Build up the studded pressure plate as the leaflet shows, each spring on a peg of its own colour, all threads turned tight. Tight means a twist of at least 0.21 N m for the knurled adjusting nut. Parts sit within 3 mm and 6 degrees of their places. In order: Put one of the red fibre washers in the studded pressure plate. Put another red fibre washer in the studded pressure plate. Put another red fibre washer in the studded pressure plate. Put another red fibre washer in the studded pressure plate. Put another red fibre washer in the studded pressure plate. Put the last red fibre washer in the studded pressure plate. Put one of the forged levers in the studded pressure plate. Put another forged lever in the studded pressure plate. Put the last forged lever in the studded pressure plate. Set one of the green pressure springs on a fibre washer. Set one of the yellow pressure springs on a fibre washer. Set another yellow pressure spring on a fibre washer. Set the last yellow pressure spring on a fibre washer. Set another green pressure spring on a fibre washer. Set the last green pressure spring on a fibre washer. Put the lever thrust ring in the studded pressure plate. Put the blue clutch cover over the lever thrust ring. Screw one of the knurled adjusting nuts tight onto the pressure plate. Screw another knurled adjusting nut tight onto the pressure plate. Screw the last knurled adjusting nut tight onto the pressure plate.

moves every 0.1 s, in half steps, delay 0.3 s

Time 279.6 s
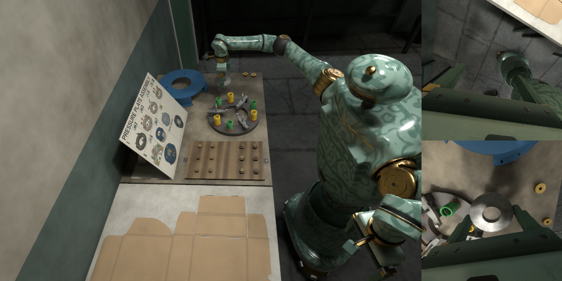C549 R499709533499600501507499600090e571662535 L582680305501600500485500599110e653617294

R529506395
R529512397e491496496
R528516403e484496491
R523520421e487500495
R517526444e489502495
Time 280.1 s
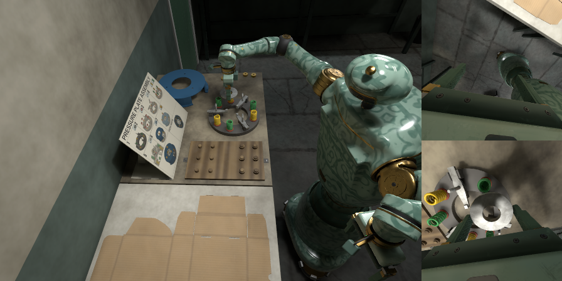C549 R506710505500600501507499600090e572662535 L582680305500600500485500599110e653617294

R508526471
R505522489
R503512497
hold
hold
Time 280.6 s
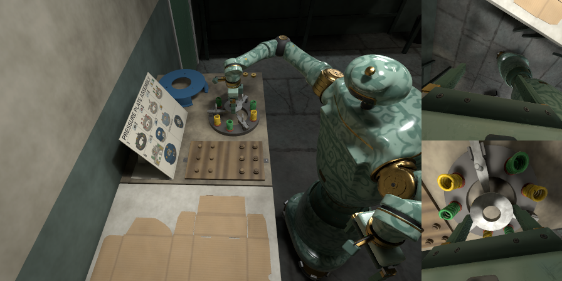C549 R510717492500600500507500600090e569663534 L582680305500600500485500599110e653618294

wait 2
R503502499
R503504499497500501500
R503506499
R503508499
R502510501
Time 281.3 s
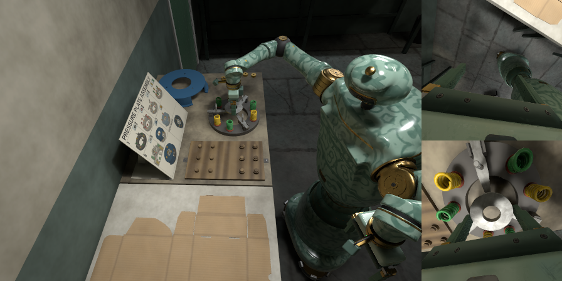C549 R510718492500600499507501600090e570664534 L582680305500600501485500599110e653618294

R500508500
R500504500
hold
hold
R502504501498500499510
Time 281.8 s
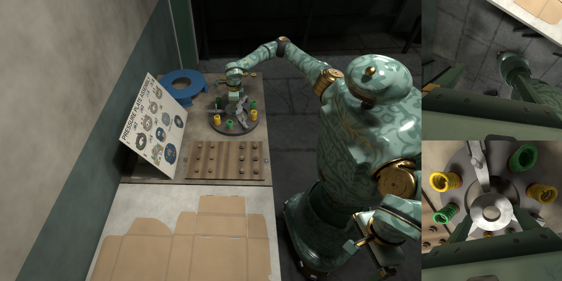C549 R510720492499600499507501600090e570664534 L582680305500600501485500599110e653617294

hold
hold
hold
R501492498
R501482498
R500468500
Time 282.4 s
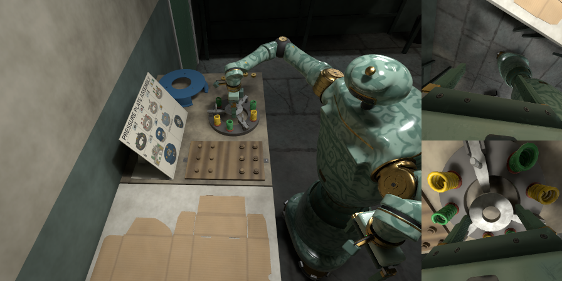C549 R510721492500600499507501600100e570665534 L582680305500600501485500599110e653618294

R500450500
R500448500
R502460501
R502478501
R500490500
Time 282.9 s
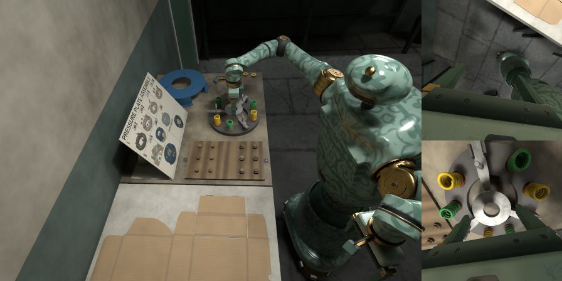C549 R510713492500600498507502600100e570662534 L582680305500600500485500599110e653617294

hold
hold
hold
B500498501
B501490503
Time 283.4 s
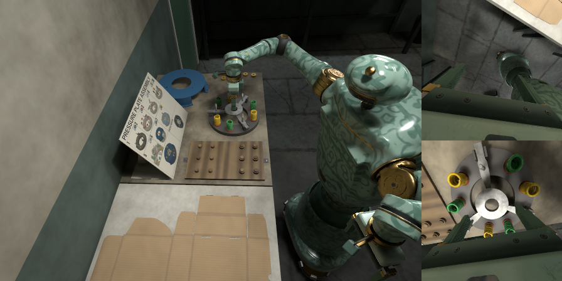C549 R510708492500600498507502600100e570661534 L582680305500600501485500599110e653618294

B503480506
B504470509
B505461512
B506454515
B506449517
B507445517
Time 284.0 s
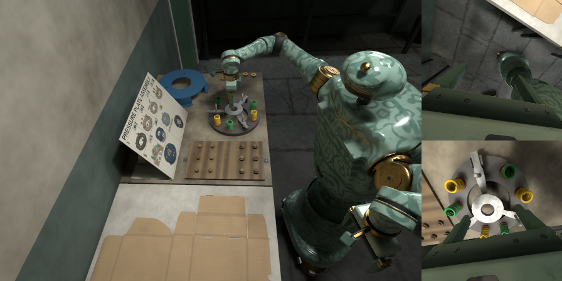C549 R505708499500600499505501600100e563661544 L582680313500600501483499599110e653618307

B508443518
B508444518
B507447517
B506451515
B505458513
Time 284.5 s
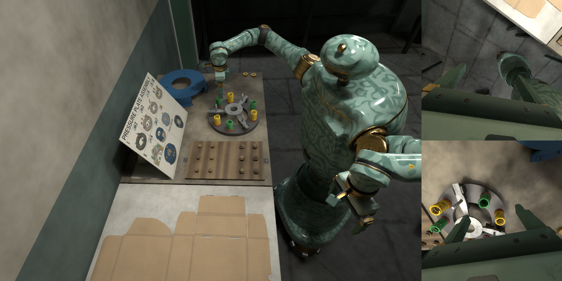C549 R491708519500600498498502600100e545661568 L580680339500600501477500597110e651618337

B504466511
B503475508
B502485505
hold
hold
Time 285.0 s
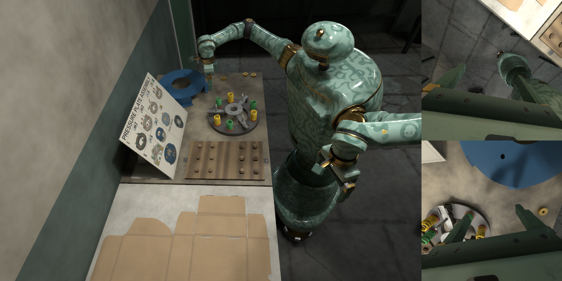C549 R479709534500600498493502600100e532661584 L576680359500600500472500596110e648617358

R493498501500500500482 B500500500
R480500511
R460504522
R442504530502500501500
R429504535
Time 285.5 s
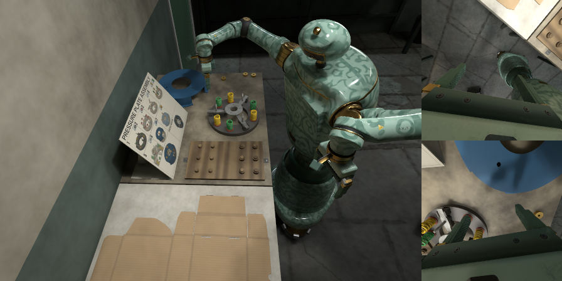C549 R476708535500600498492502600084e530661584 L576680360500600501471499596110e648618360

R420506540
R414508544502500501500
R414510544
R417512541
R425516538
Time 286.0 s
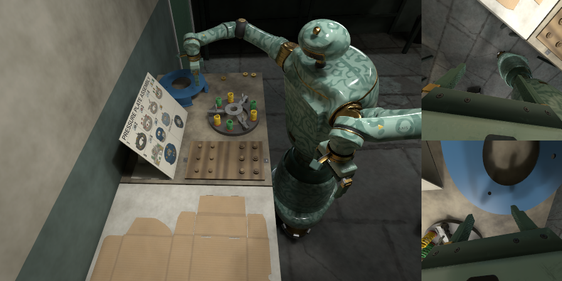C549 R458710545501600499493501600082e521660577 L576680361500600501471500596110e648618360

R443522528503500503500
R462526518
R481524509
R495520502
hold
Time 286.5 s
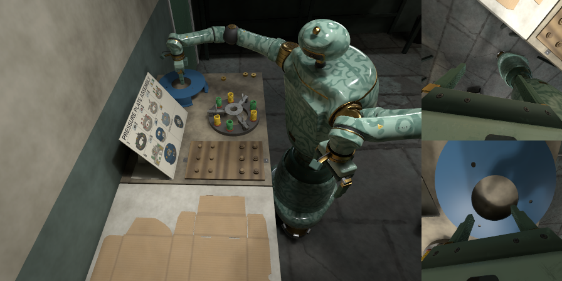C549 R439715555500600500492500600082e510661564 L576680360500600501471500596110e648618360

R502502501
hold
hold
hold
R499504502
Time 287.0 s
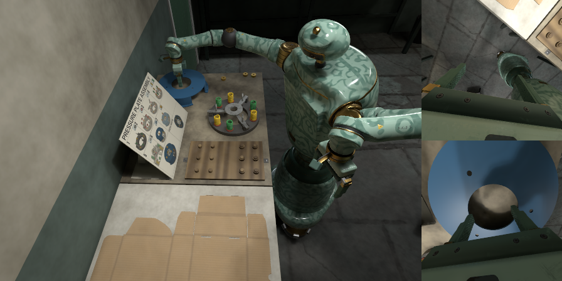C549 R438718555499600501493499600082e510663563 L576680360500600501471500596110e648617360

R499510502
R501520503
R500526504498500499500
R501522503
R502514501
R502506501
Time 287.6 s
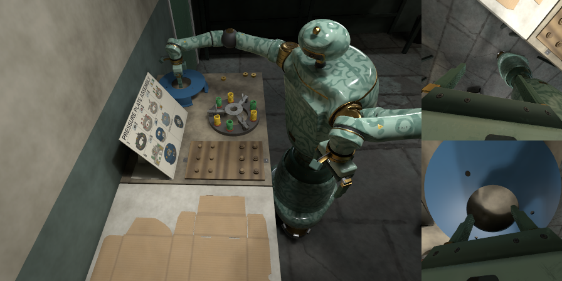C549 R438722556500600500492499600082e510665563 L576680360500600501471500596110e648618360

R500500500500500500528
hold
hold
hold
hold
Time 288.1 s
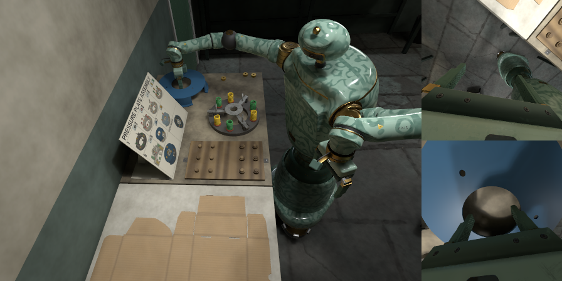C549 R438725556500600500492500600094e510666563 L576680361500600501471500596110e648618360

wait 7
R502492501
R502484501
R502470501
R500456500
R502450496
R504458495
R503470497
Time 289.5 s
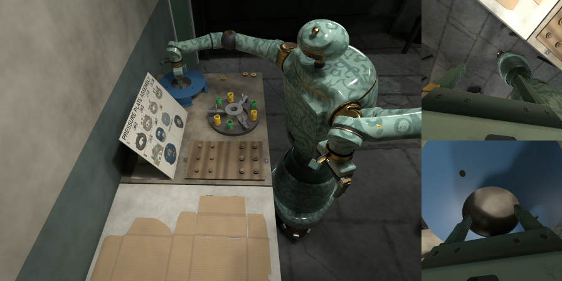C549 R437724557501600500492500600094e510665563 L575680361501600500471500596110e648618360

hold
hold
hold
hold
hold
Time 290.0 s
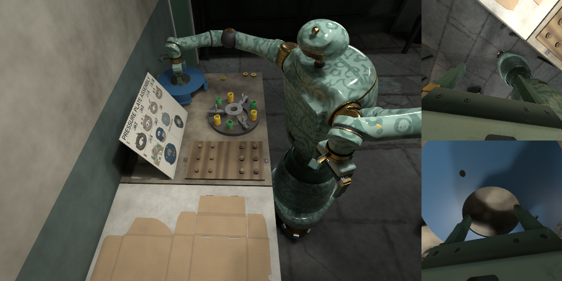C549 R437719557500600500492500600094e510663563 L576680361501600500471500596110e648618360

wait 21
R503472497
R503462497
R505446498
R504438500
R504444500
R503458497
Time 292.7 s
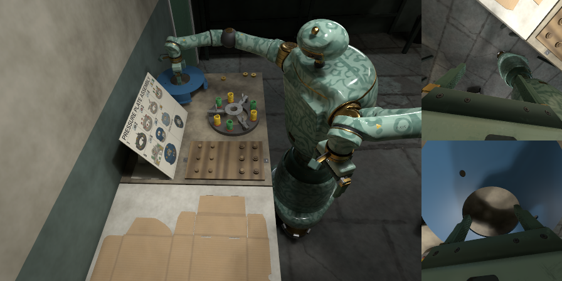C549 R437717556501600500492500600094e510661563 L576680361501600500471500596110e648618360

R503470497
hold
hold
hold
hold
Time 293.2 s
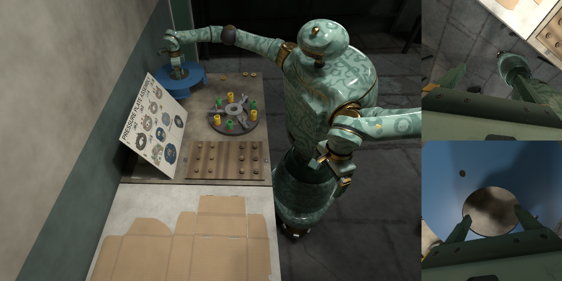C549 R437709556500600500492500600094e510658562 L576680361501600500471500596110e648618360

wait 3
B499500499
B498501498
B497501496
B495501494
B493502493
B492502492
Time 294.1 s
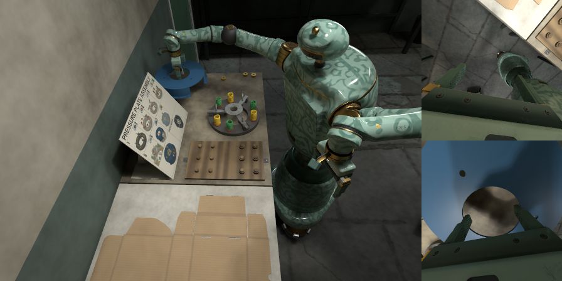C549 R438709558500600500493500600094e511658563 L576680361501600500472500596110e648618360

B492502490
B491503489
B491503489
B491503490
B490503490
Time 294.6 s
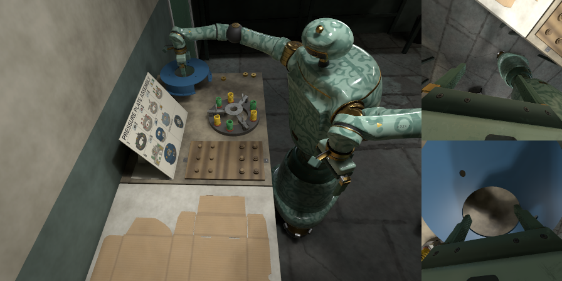C549 R446710564500600500497500600094e519658566 L576680363501600500475500597110e649618359

B490503489
B492502490
B493502491
B493502493
B494502494
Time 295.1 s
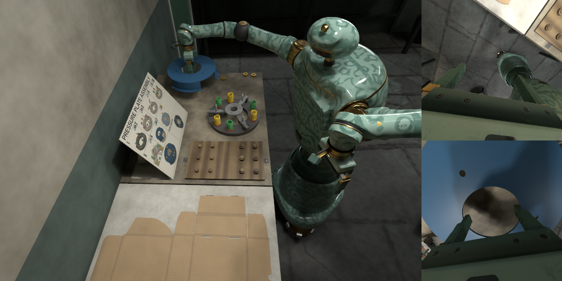C549 R456709571500600500501500600094e528658570 L578680364501600500479500598110e649617357

B496501496
B498501497
hold
B498500498
B496501496
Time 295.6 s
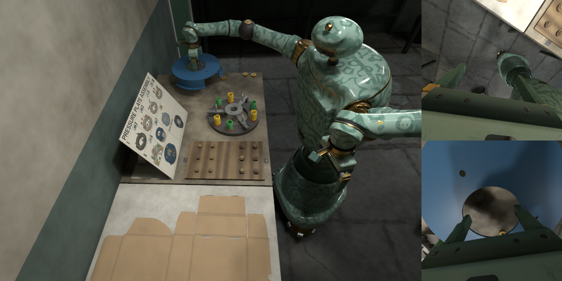C549 R460709574500600500503500600094e533658572 L578680365501600500481500598110e650618357

B494502493
B492502491
B492502491
B493502492
B495502494
